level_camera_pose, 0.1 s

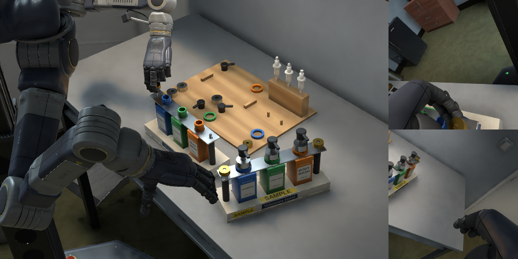R -90 776 763, 0 100 0, 92 0 38, 96, tips 15 -12 123, 21 106 124, 4 106 125, -13 107 122, -28 104 102. L -183 992 1443, 0 100 0, 19 0 98, 20, tips 16 -28 124, 24 -63 126, 7 -63 125, -11 -42 56, -22 -42 50. Base. Camera 1160, -5 63 78, 100 7 0
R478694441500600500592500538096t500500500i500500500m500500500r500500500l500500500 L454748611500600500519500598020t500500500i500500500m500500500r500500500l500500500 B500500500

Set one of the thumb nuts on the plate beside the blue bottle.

R477694441 L454749611500600500519500598005t502482494i499510497m500508497
